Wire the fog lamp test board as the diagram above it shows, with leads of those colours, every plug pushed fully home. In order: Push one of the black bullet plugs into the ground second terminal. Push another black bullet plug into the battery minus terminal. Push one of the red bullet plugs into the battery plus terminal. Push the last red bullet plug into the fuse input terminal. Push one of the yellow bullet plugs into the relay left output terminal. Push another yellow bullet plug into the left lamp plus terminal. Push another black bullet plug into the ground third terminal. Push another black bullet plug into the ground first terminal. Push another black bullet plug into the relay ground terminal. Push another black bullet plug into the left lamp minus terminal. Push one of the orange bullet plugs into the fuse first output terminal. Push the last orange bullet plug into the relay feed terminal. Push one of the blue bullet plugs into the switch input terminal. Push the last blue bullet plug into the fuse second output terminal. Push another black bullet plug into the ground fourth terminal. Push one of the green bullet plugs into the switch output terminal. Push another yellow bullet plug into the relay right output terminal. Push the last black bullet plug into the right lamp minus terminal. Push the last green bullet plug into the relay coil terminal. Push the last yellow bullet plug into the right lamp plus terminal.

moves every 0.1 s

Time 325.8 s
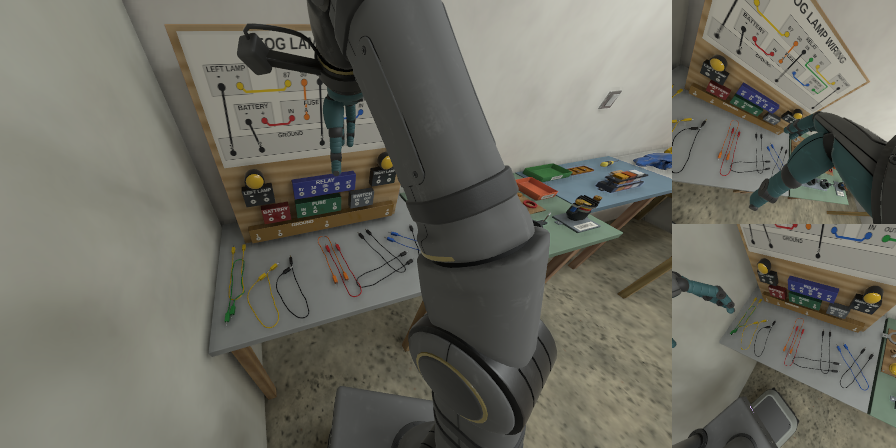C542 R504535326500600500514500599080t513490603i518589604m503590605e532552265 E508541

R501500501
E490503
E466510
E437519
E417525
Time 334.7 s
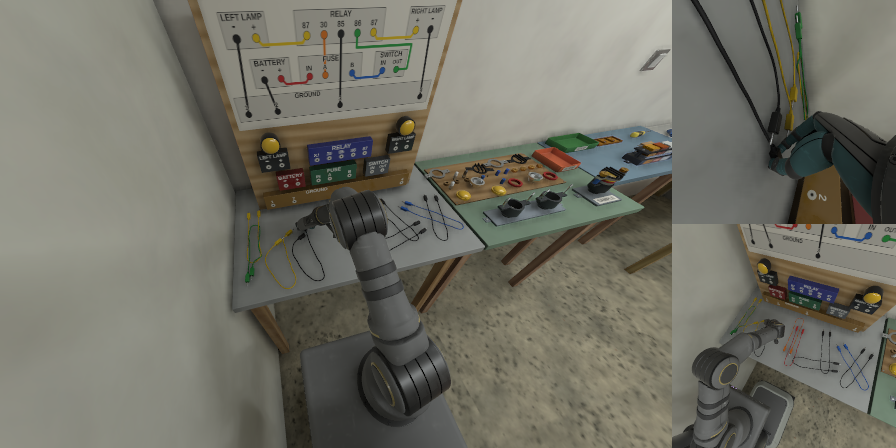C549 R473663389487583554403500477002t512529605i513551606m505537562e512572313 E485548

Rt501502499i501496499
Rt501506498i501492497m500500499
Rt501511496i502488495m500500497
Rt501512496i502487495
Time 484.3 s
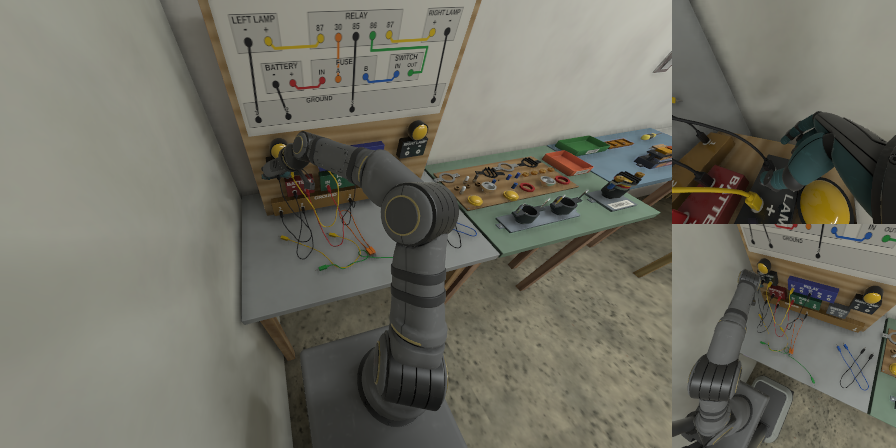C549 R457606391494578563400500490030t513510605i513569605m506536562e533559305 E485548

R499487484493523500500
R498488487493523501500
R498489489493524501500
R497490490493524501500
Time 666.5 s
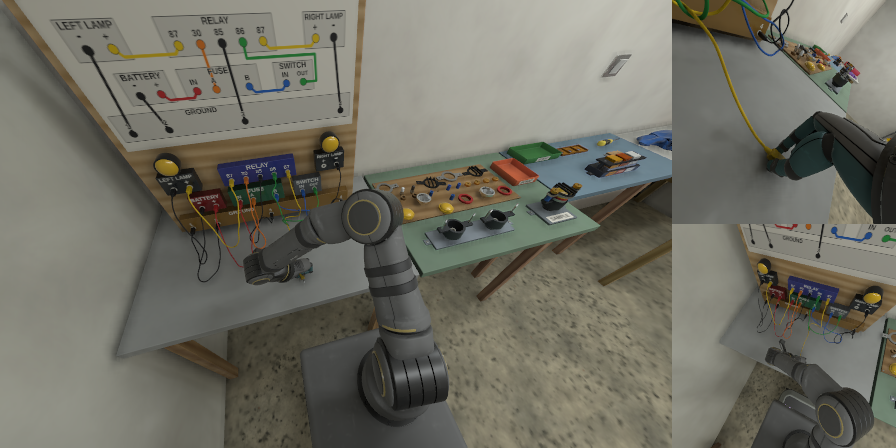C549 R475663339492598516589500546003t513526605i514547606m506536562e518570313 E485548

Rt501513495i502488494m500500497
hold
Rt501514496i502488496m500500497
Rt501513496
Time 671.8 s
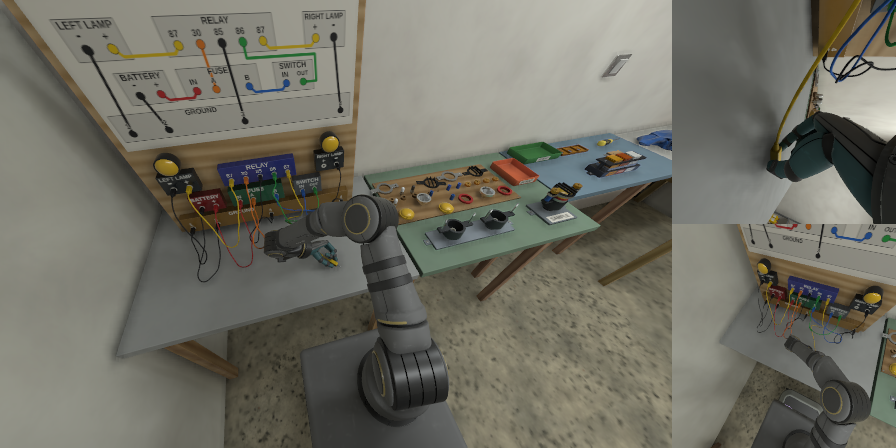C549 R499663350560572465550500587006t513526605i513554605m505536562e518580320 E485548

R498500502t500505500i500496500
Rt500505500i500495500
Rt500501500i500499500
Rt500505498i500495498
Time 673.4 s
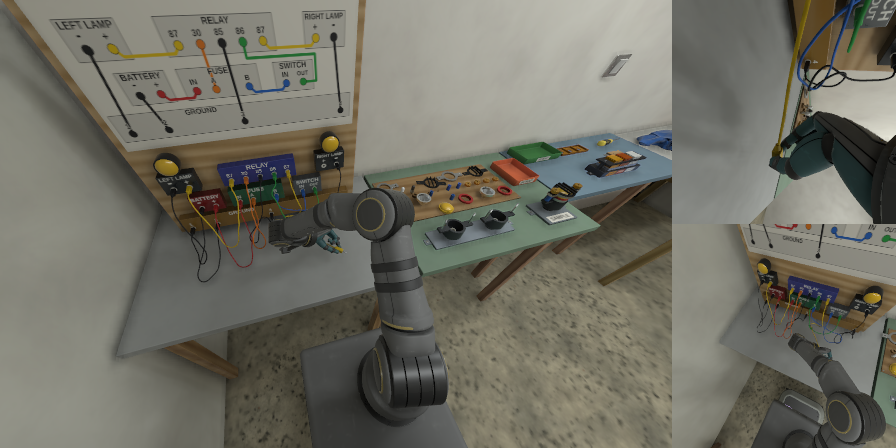C549 R504653357565572476535500594000t513531604i513550605m505537555e524571316 E485548

R513490521500475500500
R513491521500475500500
R513492521500475501500
R513493521500475501500
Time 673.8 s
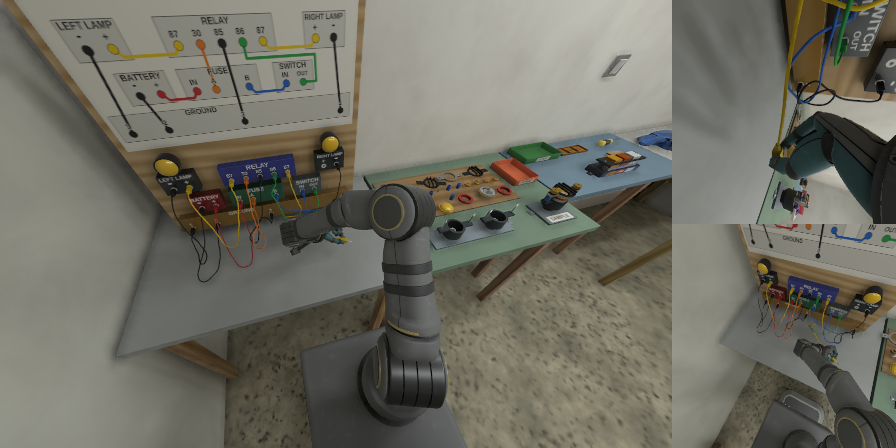C549 R508650364569572494508500600001t513531604i513550605m505538553e530565312 E485548

R513493521500475501500
R513492520501475500500
R513491520501474500500
R513491519500474500500
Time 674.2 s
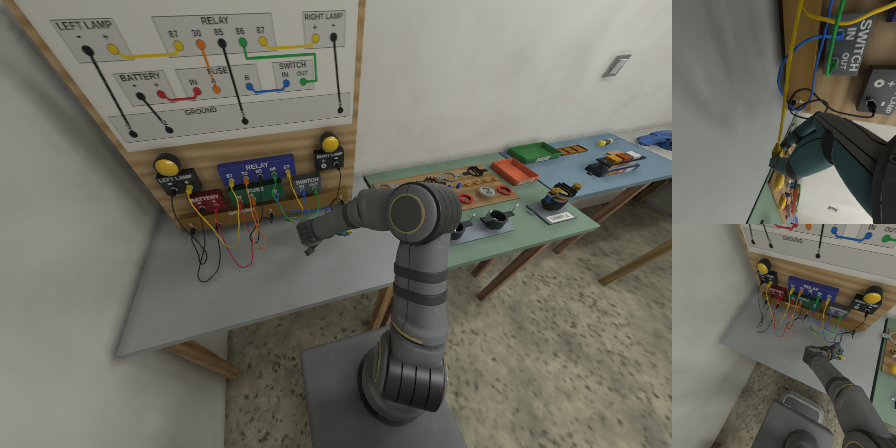C549 R512647372567573514481499598001t513531604i513550605m505538553e535560305 E485548

R513490519500474500500e518486478
R513488519500475501500
R513486519500475501500
R512484518500475501500
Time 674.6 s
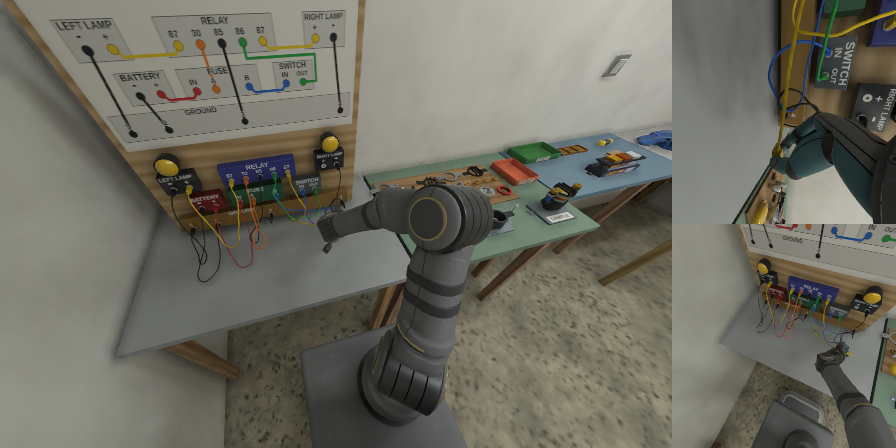C549 R515644378561573532454499589001t513531604i513550605m505538553e540555298 E485548

R512483517499475500500
R511480517499475500500
R511477516500475500500
R510474515500474500500
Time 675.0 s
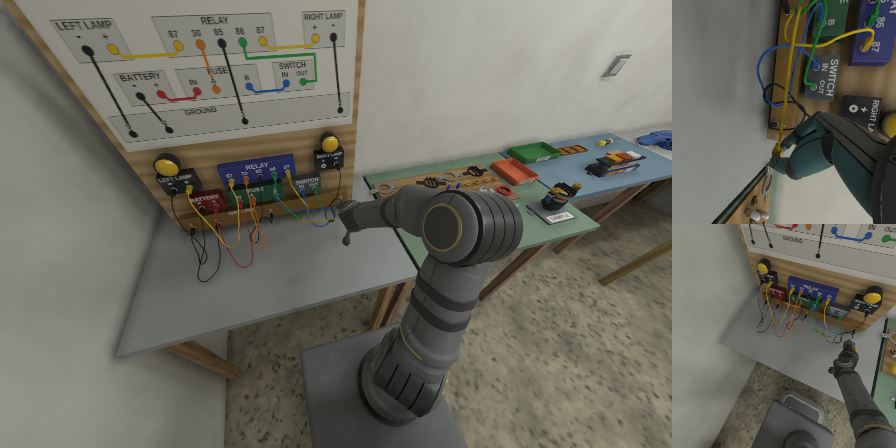C549 R518638384550573547432500573001t513531604i513550605m505538553e543552291 E485548

R509471513500474500500
R509466511499475500500
R508459510499475500500
R505454508499475500500
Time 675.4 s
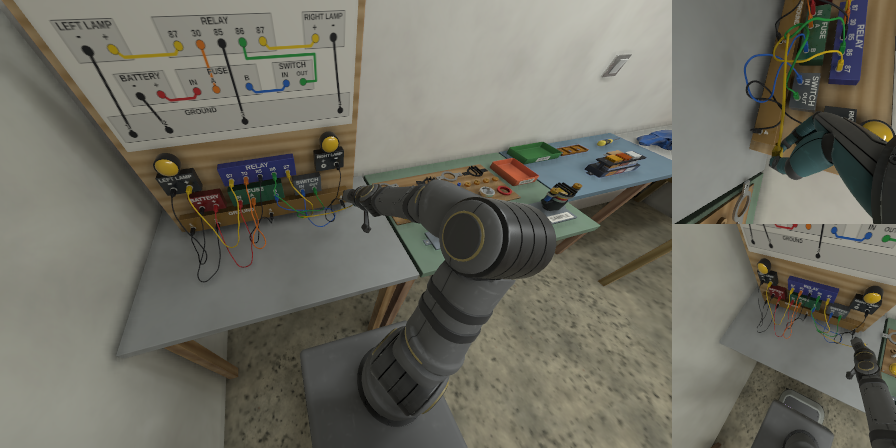C549 R520628388535573558414500551001t513531604i513550605m505538553e547551285 E485548

R502451507499475501500e513500489
R497451506499475501500
R491454507500474501500
R485461507500474500500
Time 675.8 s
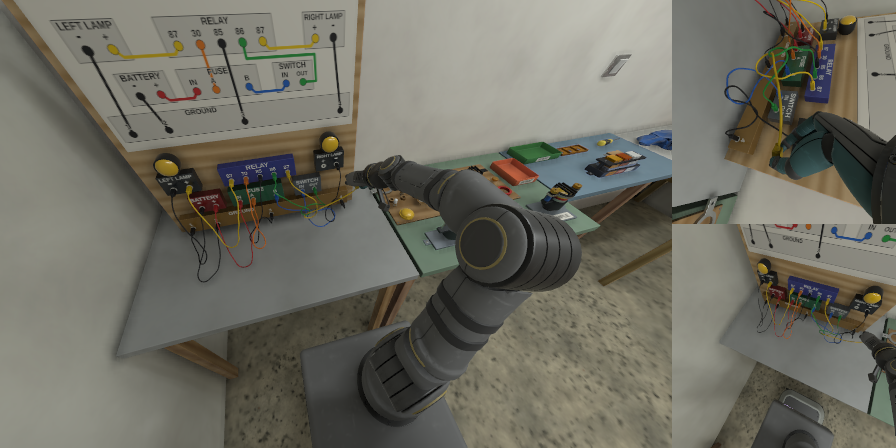C549 R519612391517574565403500526000t513531604i513550605m505538553e551551283 E485548

R478469508500474500500
R468480510500475500500
R459491512500475500500
R454501515501476500500
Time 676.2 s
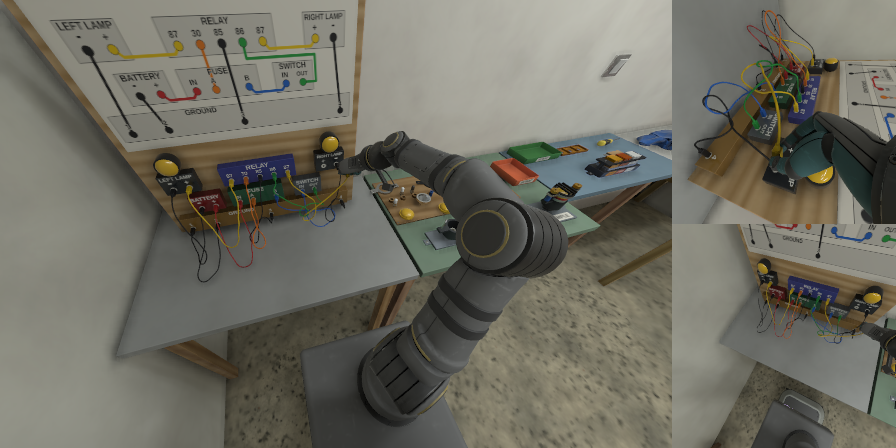C549 R510604394499574567400500498000t513531604i513550605m505538553e554555290 E485548

R454508518502478500500
R462513520503483501500
R474517522504488501500
R485517521505493501500
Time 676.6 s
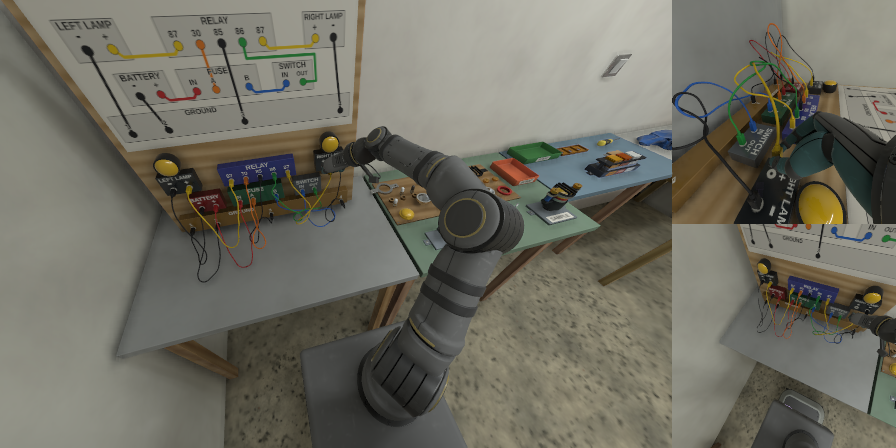C549 R498607399485573567402500478000t513531604i513550605m505538553e555563303 E485548

R493514517505496501500
R497509512
R498505506502499501500
R500502503
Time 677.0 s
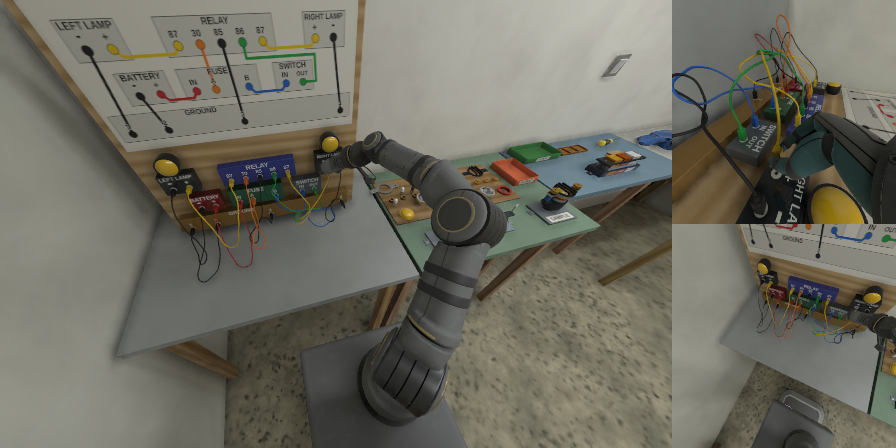C549 R495611404481569570404500474000t513531604i513550605m505538553e555567308 E485548

hold
hold
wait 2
R499500502
R498500504
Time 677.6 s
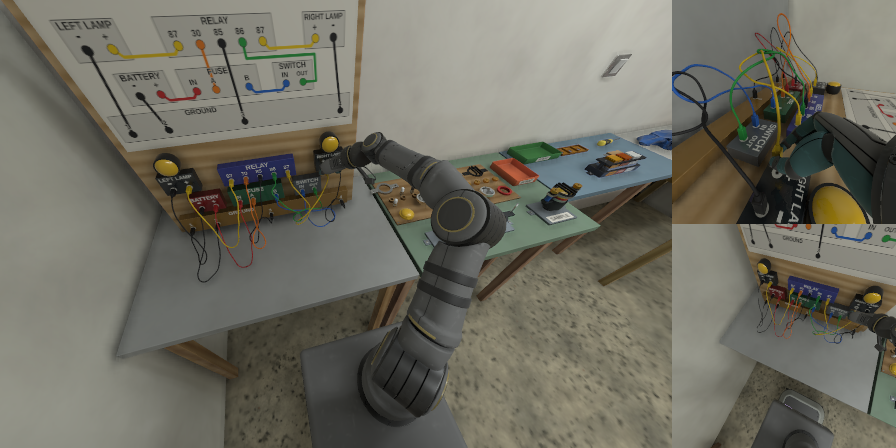C549 R495611405481569570404500473000t513531604i513550605m505538553e555568308 E485548

R498500506
R498499507
R498499507
R499499508
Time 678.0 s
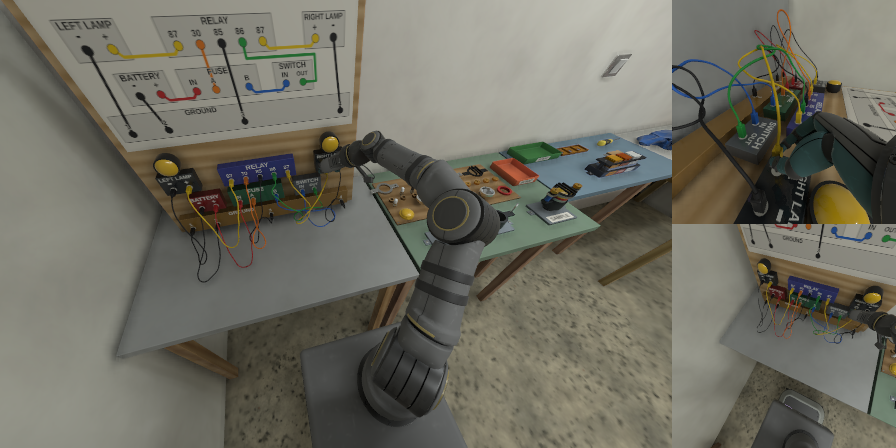C549 R494611406481569570404500473000t513531604i513550605m505538553e554569310 E485548

R499500507
hold
hold
hold
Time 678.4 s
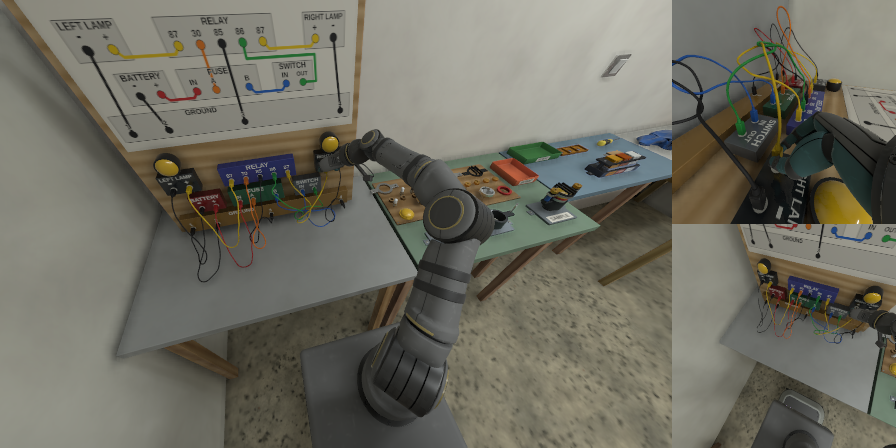C549 R494611408481569570404500473000t513531604i513550605m505538553e553570311 E485548

hold
R500501505t501513496i503486495
R500501509t502521491i504477490
R500502511t502526488i505474486
R499501513i504474486
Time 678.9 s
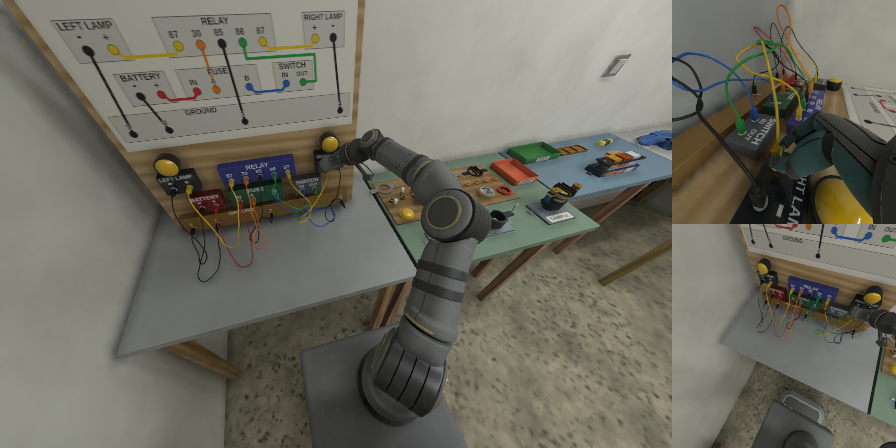C549 R494611409481569570404500473000t513531604i515550605m505538553e553571312 E485548

R500502512t503526487
R500501512
R501501513
R502502514
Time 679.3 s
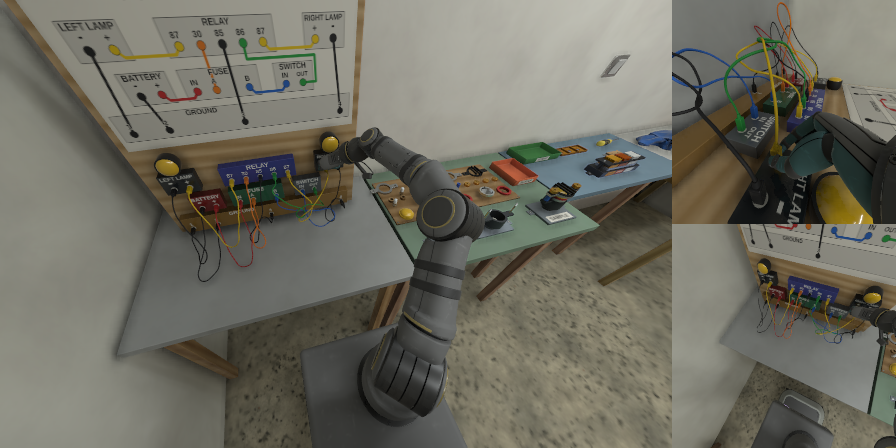C549 R493611411480569569404500473000t515531604i514549604m505538553e551572315 E485548

R502502515
R503503515
hold
hold
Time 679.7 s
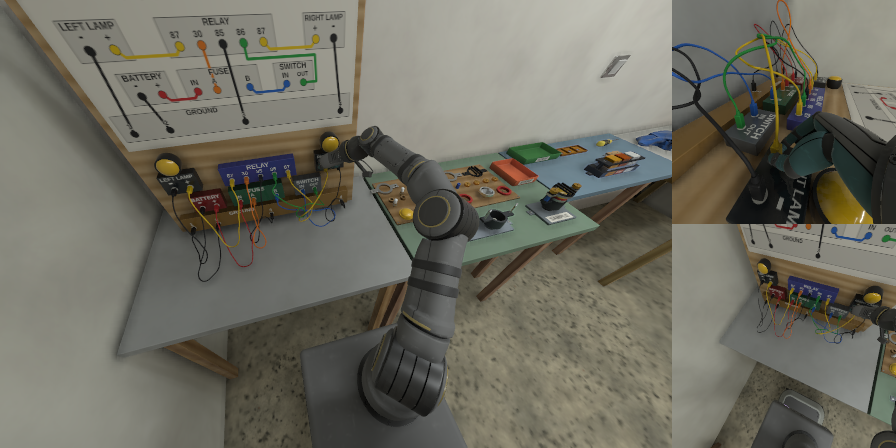C549 R494611413480569569404500472000t517533603i514551605m505538553e551574316 E485548

hold
hold
R502503506t499513495i502485495
R501502503t500499500i500499500
R501502500i500501500
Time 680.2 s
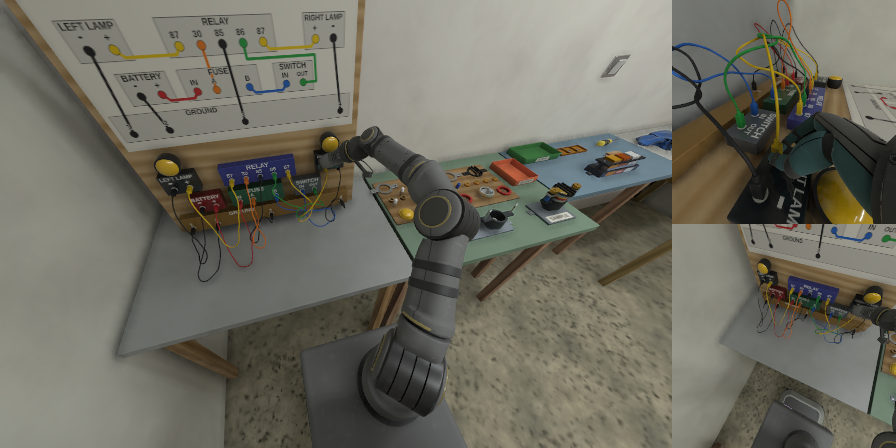C549 R494611413480569570404500473000t517533603i513553605m505538553e551573315 E485548

R500502499t500498500
R501501497t500498500i501500499
R501500497t500497500i500501499
R501497495t498488501i500508500m500499503
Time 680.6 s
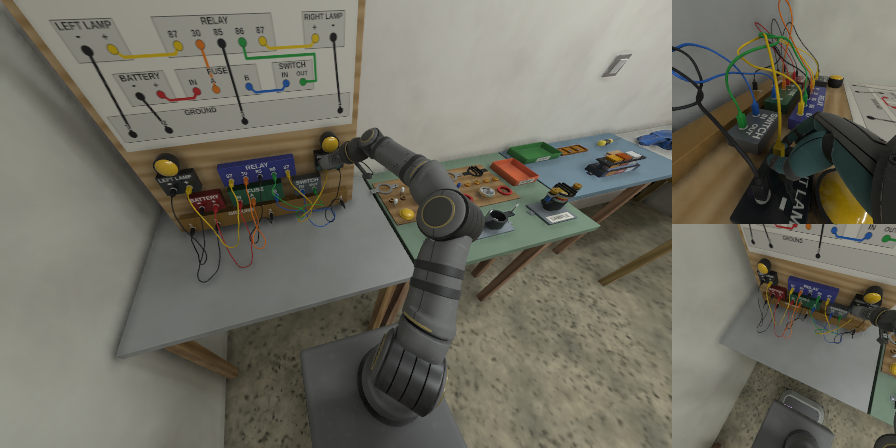C549 R494612411481569570404500473004t517530603i513556605m505538553e552572314 E485548

R502494491499500499500t497483501i499516500m500499506
R503488485498500499500t497483501m500499506
R506484478497500499500t498488500i500507500m500500505
R514481471496500499500t498494500i500501500m500500504
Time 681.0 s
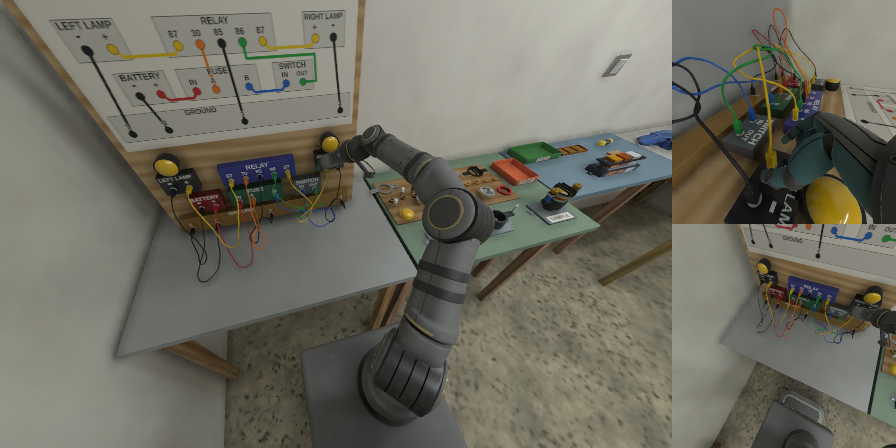C549 R495608406482570569404500474029t514512604i513570605m505536560e553569310 E485548

R523480466495500499500t499497500
R534480464495500499500
R543482464495500499500
R547484466
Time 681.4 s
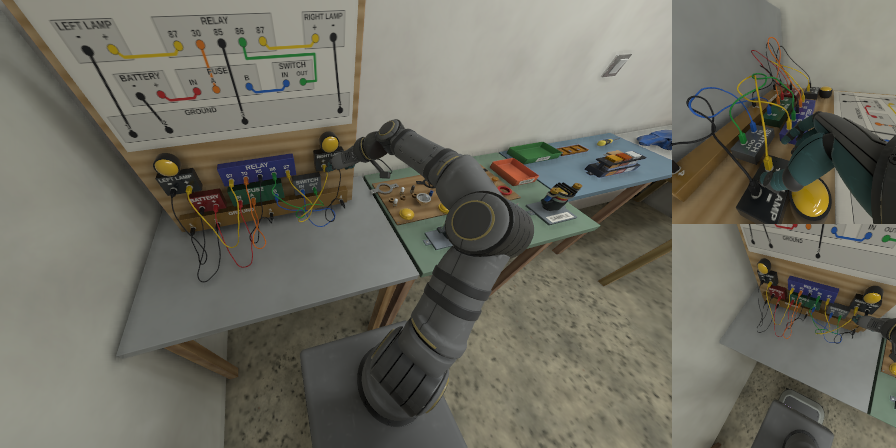C549 R505602395482574565403500474030t513510604i513569605m505536562e557561300 E485548

R547487469496499499500
R542489473
R536491478497499500500
R528493483498500500500
